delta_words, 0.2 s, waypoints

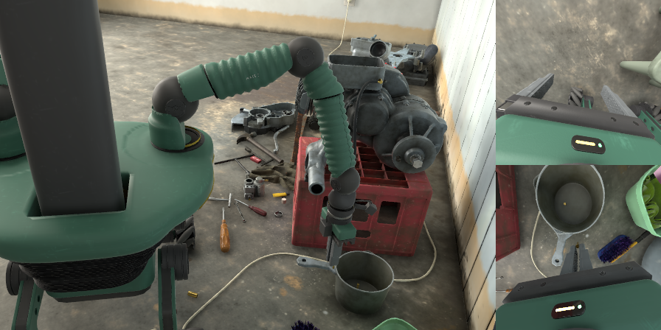R 260 862 919, 1 100 0, 29 0 -96, 7. L -624 776 1242, 0 100 0, 99 0 16, 110. Base. Camera 1036, 2 52 85, 100 -3 0

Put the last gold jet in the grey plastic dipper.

R right 61 down 1 away 5 cw 7 tipright 1 close 7 L right 0 tipaway 0 B500500500
